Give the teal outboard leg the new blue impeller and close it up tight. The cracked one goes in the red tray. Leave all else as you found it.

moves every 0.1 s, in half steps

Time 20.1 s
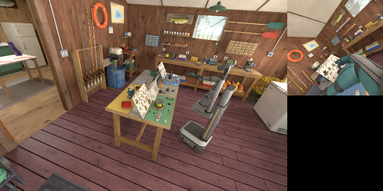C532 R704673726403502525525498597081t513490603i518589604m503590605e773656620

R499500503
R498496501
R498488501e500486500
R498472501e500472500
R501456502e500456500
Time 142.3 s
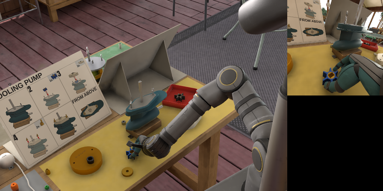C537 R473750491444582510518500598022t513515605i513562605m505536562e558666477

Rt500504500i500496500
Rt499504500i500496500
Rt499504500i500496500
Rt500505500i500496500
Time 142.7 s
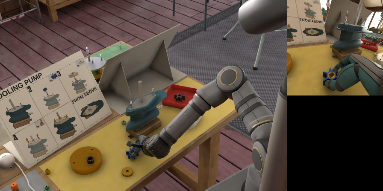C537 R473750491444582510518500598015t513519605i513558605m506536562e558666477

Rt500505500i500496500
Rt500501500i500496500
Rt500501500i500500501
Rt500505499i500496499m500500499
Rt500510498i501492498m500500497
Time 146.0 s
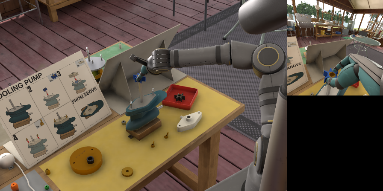C537 R484688527445582517531500595008t513525604i513553605m506537555e578642468

Rt500504499
hold
Ri501496499
Rm500500501
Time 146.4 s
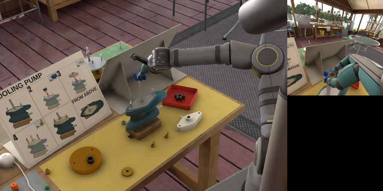C537 R484688528445582518532500595008t513525604i513553605m506537555e577643468

hold
hold
R497502501497500496500
R497504501495500491500
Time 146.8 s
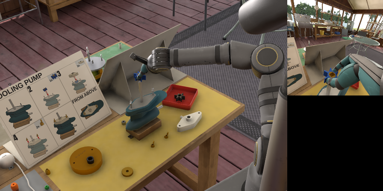C537 R484688528446582518532500595008t513525604i513553605m506537556e577643468

R496506500495500488500
R496506498493500488500
R496508498
R500510500
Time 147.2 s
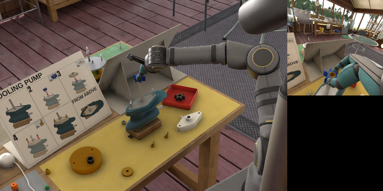C537 R484690528451586515532501595008t513525604i513553605m506537556e575643469

R499514502
R502514501
R502516501
R502516501
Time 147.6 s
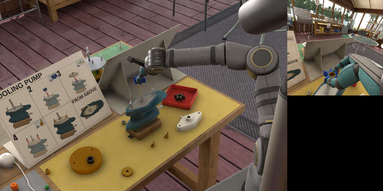C537 R484692528451586515532501595008t513525604i513553605m506537556e574644469

R502516501
R501520503t500506499i500495499
R499518502t500505499i500495499m500500499
R499516502
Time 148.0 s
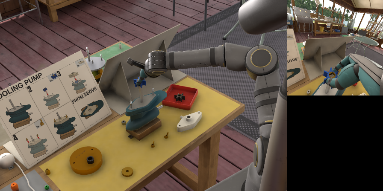C537 R484694528451586515532501595010t513524605i513554605m506537555e574645469

hold
hold
Rt501506498
Rt501508498i501493498
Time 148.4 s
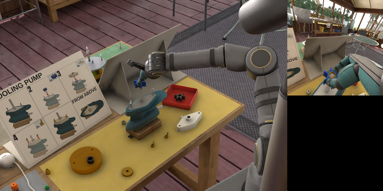C537 R484695528451586515532501595010t513523604i513554605m506537555e574645470

Rt501509498i501492498m500500499
Rt502511497i502491497
Rt502512497i502489497
R502504501t502513497m500500499
R500510500
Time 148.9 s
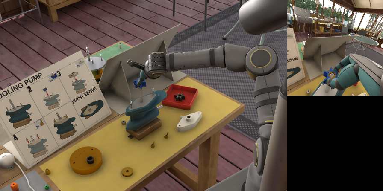C537 R484695528451586515532501595010t513523604i513554605m506537554e574645470

R499520502
R499528502t501511497i501490497
R499538502t501507498i501493498e499518511
R499544502t501508498i501492498
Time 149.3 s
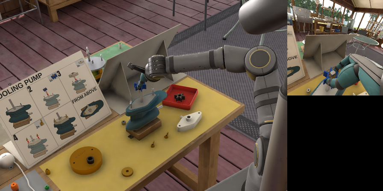C537 R484699528451586515532501595010t513523605i513554605m506537553e574646470

R500550500t501507498i501494498
R500552500t501506499i500495499m500500501
R500552500t501507499i501494499
R499550502t501506499i501495499
